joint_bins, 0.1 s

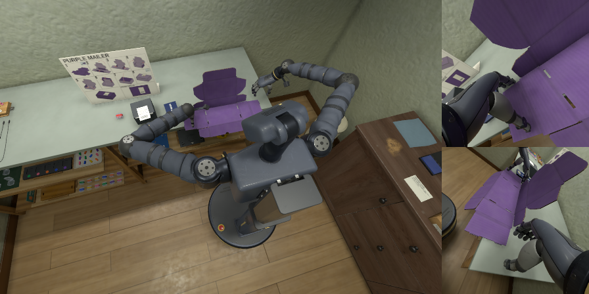R joints 109 50 -125 87 -40 49 114, 556 -229 858, 0 0 -100, 21 98 0, 62, tips 15 8 124, 21 85 126, 4 86 125, -12 86 122, -28 88 109. L joints 89 58 -103 117 50 -63 71, 526 225 816, -4 0 -100, -100 1 4, 96, tips 15 12 123, 21 -102 125, 3 -107 125, -13 -107 121, -28 -104 102. Torso joints 589. Base. Camera -176 254 1810, 42 -13 -90, -27 -96 2

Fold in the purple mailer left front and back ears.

128 128 128 128 128 128 128 165 128 128 128 128 128 128 128 128 128 128 128 128 128 128 128 128 128 128 128 129 127 129 255 128 128 128 128 128 128 128 128 128 128 128 128 128 128 128 128 128 128 128
